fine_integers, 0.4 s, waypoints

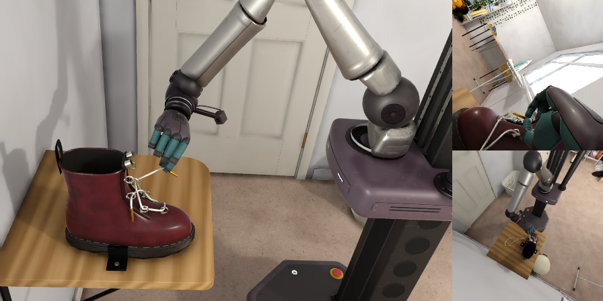R 539 98 158, 36 58 -73, -19 81 55, 0, tips 17 37 106, 19 52 108, 6 44 67, -10 42 60, -22 40 54. Base. Camera 507 815 748, -10 -80 -59, -99 5 11
53889,9793,15835,-997,25931,8524,0,1749,3700,10589,1902,5219,10813,627,4401,6721,-983,4172,5994,-2178,4041,5405,0,0,0

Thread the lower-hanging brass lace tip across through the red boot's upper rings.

51171,9464,17207,7690,26086,5940,0,1846,4096,10486,2003,4838,10592,627,4401,6521,-983,4172,5794,-2124,4138,5238,-10,13,-1
